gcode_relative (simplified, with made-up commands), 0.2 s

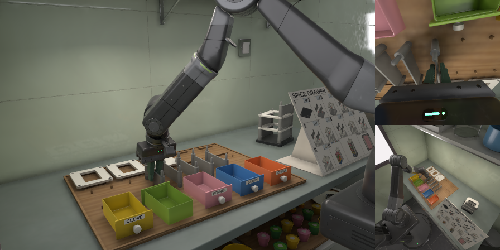R 626 276 38, 27 -2 -96, 8 100 0, 13. Base. Camera -141 702 410, 79 -57 -24, -59 -80 -3

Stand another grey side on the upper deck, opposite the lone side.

G91 G1 X0.0 Y0.0 Z0.0 A0.0 B0.0 C0.0 S0.2
